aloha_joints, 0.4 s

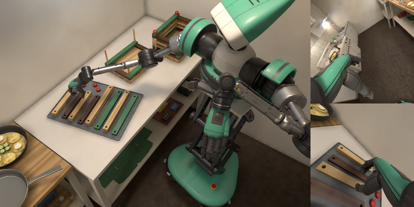R joints 33 41 -1 56 8 -70 49, 512 -633 87, -2 1 -100, 41 -91 -1, 40, tips 15 19 125, 24 74 126, 6 75 125, -9 40 66, -21 39 60. L joints 107 53 -71 121 75 -115 87, 409 198 450, 0 1 -100, -87 -50 0, 96, tips 15 12 123, 21 -106 124, 4 -106 125, -13 -107 122, -28 -104 102. Torso joints 388. Base. Camera 851 445 1244, -41 -48 -77, -74 67 -3
[1.860, 0.932, -1.242, 2.107, 1.310, -2.013, 1.514, 1.00, 0.015, 0.012, 0.123, 0.021, -0.106, 0.124, 0.004, -0.106, 0.125, -0.013, -0.107, 0.122, -0.028, -0.104, 0.102, 0.575, 0.717, -0.018, 0.985, 0.132, -1.218, 0.849, 0.42, 0.015, 0.019, 0.125, 0.024, 0.074, 0.126, 0.006, 0.075, 0.125, -0.009, 0.040, 0.066, -0.021, 0.039, 0.060, 0.388, 0.000, 0.000, 0.000]

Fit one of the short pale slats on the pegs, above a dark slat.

[1.861, 0.931, -1.241, 2.108, 1.312, -2.014, 1.515, 1.00, 0.015, 0.012, 0.123, 0.021, -0.106, 0.124, 0.004, -0.106, 0.125, -0.013, -0.107, 0.122, -0.028, -0.104, 0.102, 0.794, 0.602, -0.126, 0.731, 0.035, -1.111, 0.855, 0.42, 0.014, 0.019, 0.125, 0.024, 0.074, 0.126, 0.006, 0.075, 0.125, -0.009, 0.040, 0.066, -0.021, 0.039, 0.059, 0.388, 0.000, 0.000, 0.000]
